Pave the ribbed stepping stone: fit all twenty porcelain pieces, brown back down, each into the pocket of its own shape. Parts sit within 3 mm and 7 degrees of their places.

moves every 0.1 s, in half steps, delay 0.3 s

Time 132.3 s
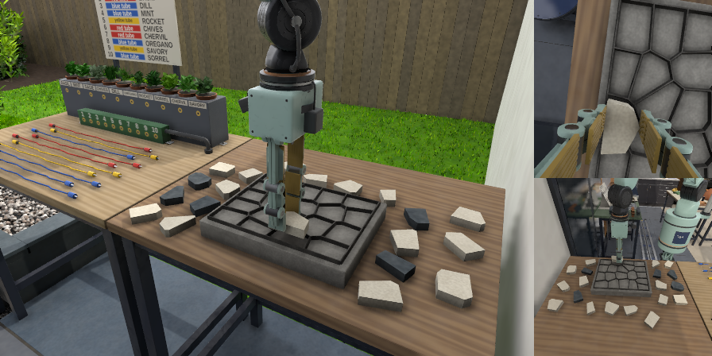C527 R510593403499600500551500586048e451406391

R500508500500500500510
R500504500500500500508
R500500500
hold
hold
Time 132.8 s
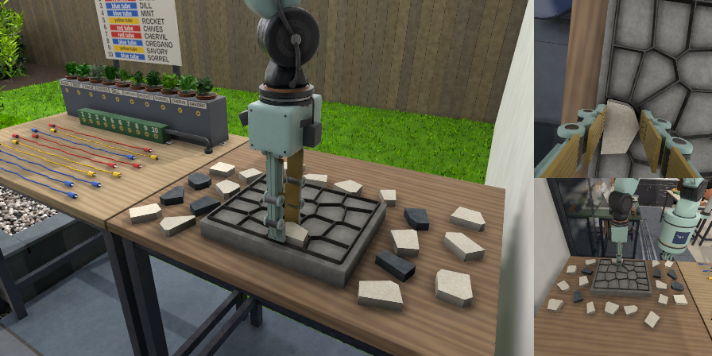C527 R509597403500600500552500585055e453409392

hold
R500484500
R503466497500498500504
R518450484500494500500
R536450468500488500500
R563466448502482501500
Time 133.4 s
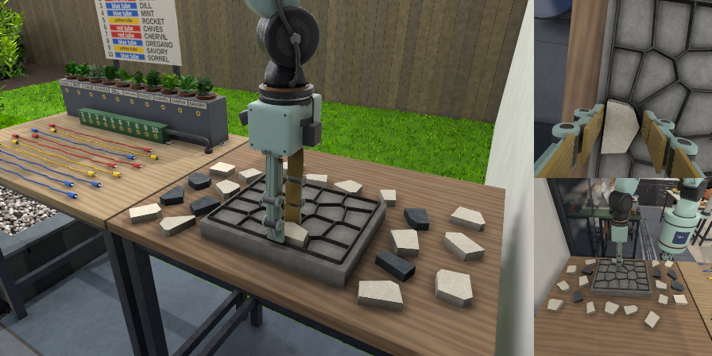C527 R509594403500600500552500586056e451406391

R578490432502476501500
R587516424500474500500
R586528425498474499500
R585538427498476496500
R582548430498476496500
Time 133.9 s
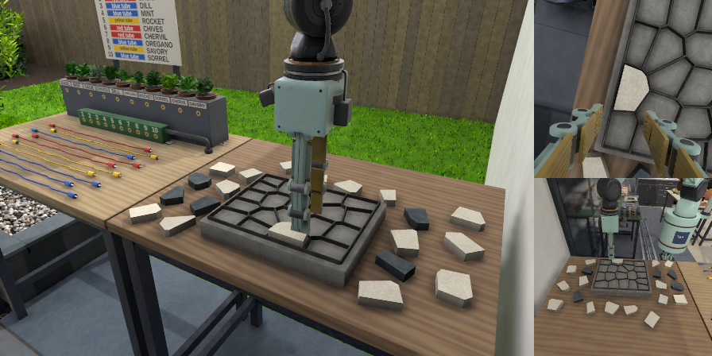C527 R524586390499600501537500593060e455409380

R569550440498480496500
R553552453498484496500
R531544471498490496500
R516532487
R505516497
